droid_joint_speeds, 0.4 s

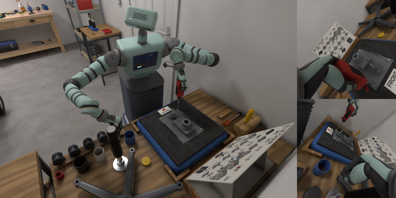R joints 48 76 -23 92 134 -88 -26, 537 -335 190, 0 0 -100, 34 94 0, 0, tips 10 36 103, 18 41 105, 3 42 105. L joints 83 53 -47 137 111 -139 139, 450 102 266, 0 1 -100, -100 4 0, 36, tips 12 -15 104, 17 -63 105, 3 -64 105. Torso joints 140. Base. Camera 1110 -380 839, -72 29 -64, 40 92 -3

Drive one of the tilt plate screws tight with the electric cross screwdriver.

[0.00, 0.00, 0.00, 0.00, 0.00, 0.00, 0.00, 1.00, 0.000, 0.000, 0.000, 0.000, 0.000, 0.000, 0.000, 0.000, 0.000, -0.08, -0.05, -0.03, -0.01, -0.13, 0.01, -0.03, 0.74, 0.000, 0.000, 0.000, 0.000, 0.000, 0.000, 0.000, 0.000, 0.000, 0.000, 0.000, 0.000, 0.000]
